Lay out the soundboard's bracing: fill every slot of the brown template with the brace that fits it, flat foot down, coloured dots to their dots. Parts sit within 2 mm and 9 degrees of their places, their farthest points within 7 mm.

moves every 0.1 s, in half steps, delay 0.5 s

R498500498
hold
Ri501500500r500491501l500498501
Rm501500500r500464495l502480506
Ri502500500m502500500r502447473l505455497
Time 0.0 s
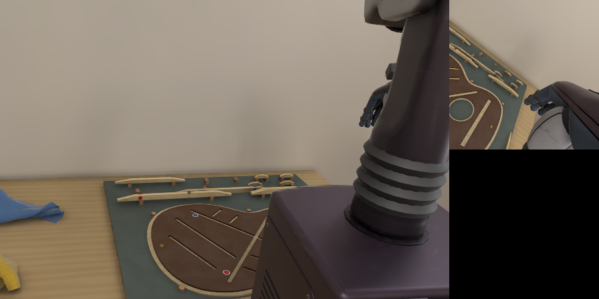C521 R582552445500600500480500598080t513490603i518589604m503590605r489590602l476588586e630510370

Rr502457456l506449473
Rr502481463l503469461
Rl502490471
hold
Rr500500496l501500495
Rr500500498l500500498 B500500503
Rr500500498l500500498 B501500510
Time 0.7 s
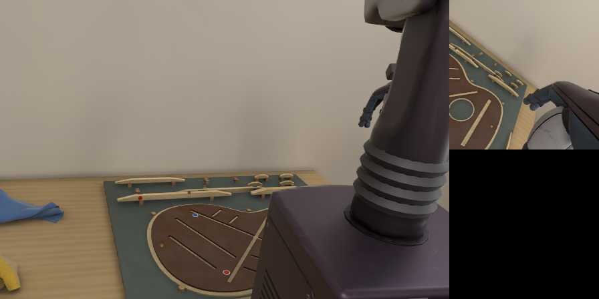C521 R582552445500600500480500598080t513490603i520589604m505590605r491536577l481542582e630510370

R496498500l500500499 B503499520
B505498531
B506498540
B507498549
B508498557
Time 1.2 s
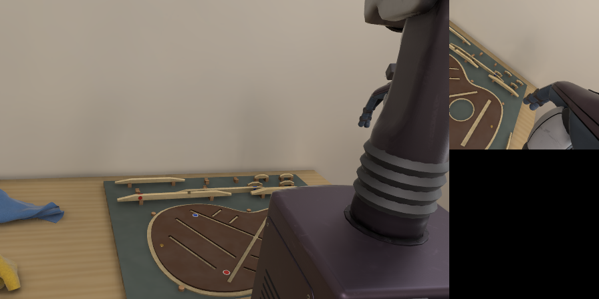C521 R582552445500600500479500598080t513489603i520589604m505590605r491533557l482532551e630510371

B509498564
B509498570
B510497574
B511497577
B511497579
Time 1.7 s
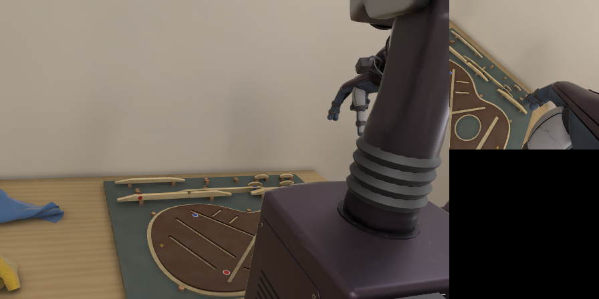C521 R566551452500600500467500595080t513489603i520589604m505590605r491533556l482532551e623510384

B511497580
B511497579
B511497577
B510498573
B510498570
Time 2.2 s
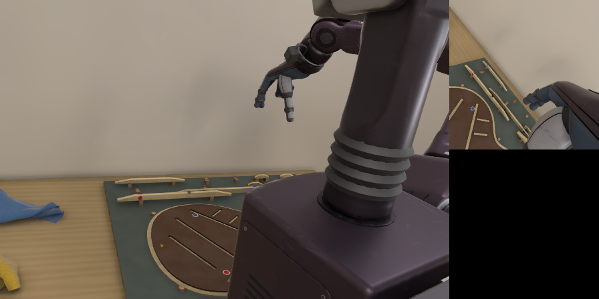C521 R528551459500600500443500582080t513489603i520589604m505590605r491533556l482532551e601509409

B509498563
B508497558
B507498549
B506498540
B504499531
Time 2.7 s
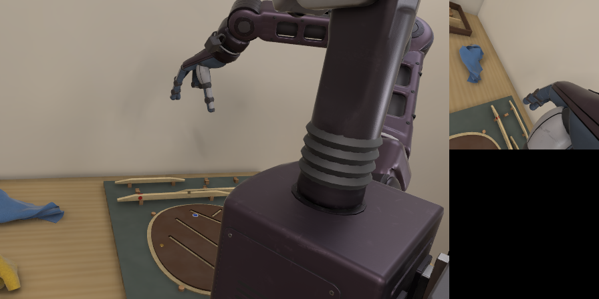C521 R486551456500600500422500562080t513489603i520589604m505590605r491533556l482532551e571509429

B502499521
B501500511
hold
hold
hold
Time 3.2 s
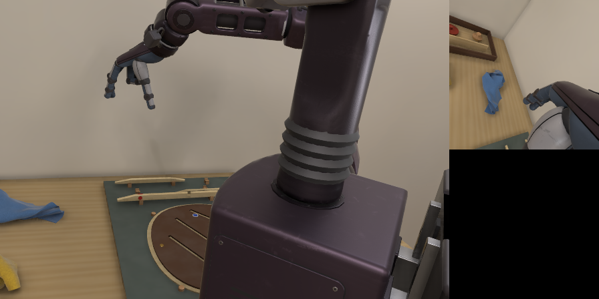C521 R458552446500600500411500545080t513489603i520589604m505590605r491533556l482532551e547510437

hold
hold
R500498500
R505496511500504502500
R513492529500510504500
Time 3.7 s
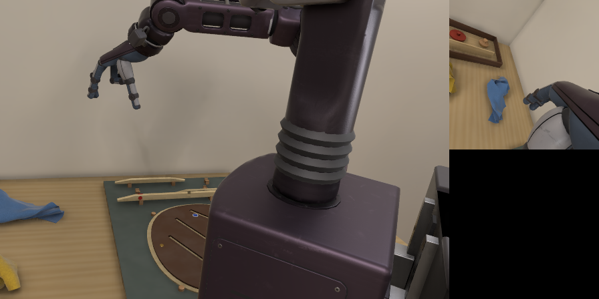C521 R453551443500600500409500541080t513489603i520589604m505590605r491533556l482532551e542510438

R523488552499516508500e530512505
R535486574499524512500e540516504
R549486593499530514500e550524507
R564492609499534514500e555536509
R575502620496538516500e559546512
R586516627492542517500e559556514
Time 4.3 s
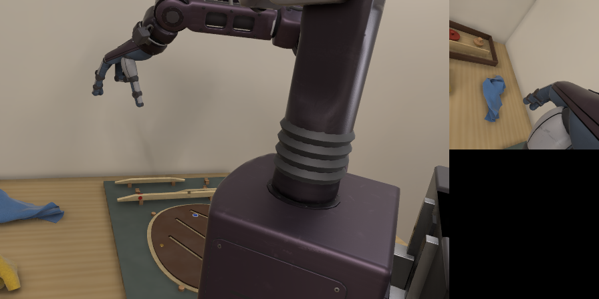C521 R455551447498600499411499545080t513489603i520589604m505590605r491533556l482532551e544511438

R592534627490544517500e557566514
R595556624487544515500e547576517
R589580615485542513500e536584518
R579602602483538508500e524594520
R558620586482532504500e506596523
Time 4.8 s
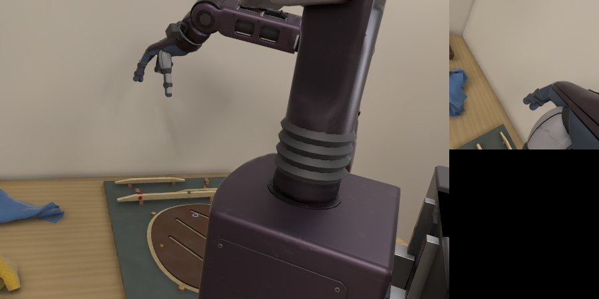C521 R469549473485599498428490568080t513489603i520589604m505590605r491533556l482532551e556518440

R534630568482526500500e485594527
R507632551482520496500e469586525
R483626534487516493500
R462616522491510489500
R446598515495504487500e430562521
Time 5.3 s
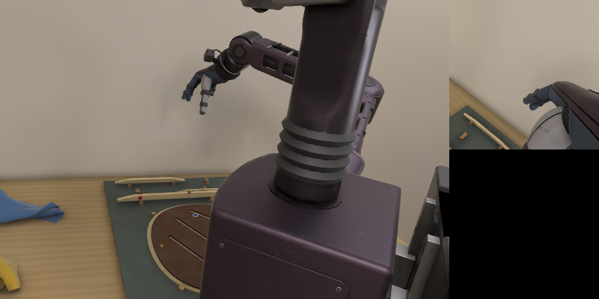C521 R491567502471596493456494590080t513489603i520589604m505590605r491533556l482532551e567537444

R435574510499500486500e422536519
R431546507506498484500e422506517
R431526507510496483500e420496512
R437504510516496483500e425494509
R443490511518496484500e433490504
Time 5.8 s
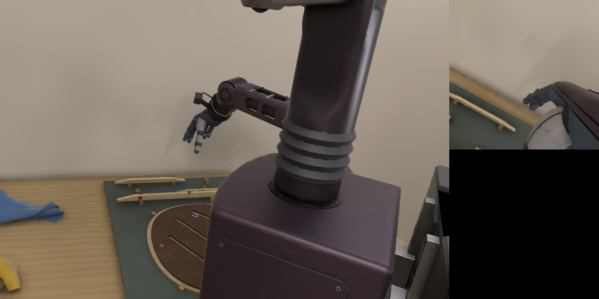C521 R489598513474595484469507595080t513489603i520589604m505590605r491533556l482532551e558558450

R451480511517496486500e440482502
R459470512517496488500e450476499
R467466511517498490500e458476500
R477470508515500491500
R485478505511500495500
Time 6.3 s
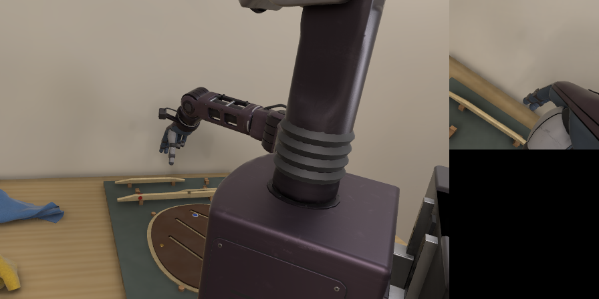C521 R474607516486598488468507594080t513489603i520589604m505590605r491533556l482532551e539562454

R492486503
R498492500502500498500
hold
R500498496
hold
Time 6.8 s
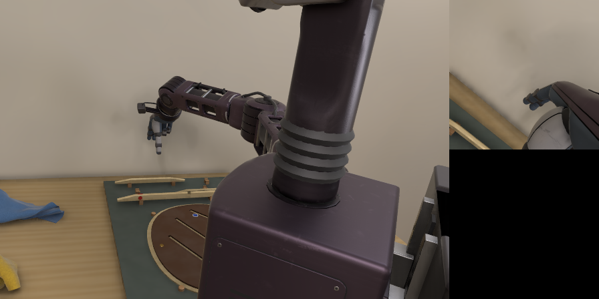C521 R464601520497600503466496594080t513489603i520589604m505590605r491533556l482532551e527557453

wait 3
R503496494
hold
hold
R500498496
hold
Rt500501500i500499500m500499500
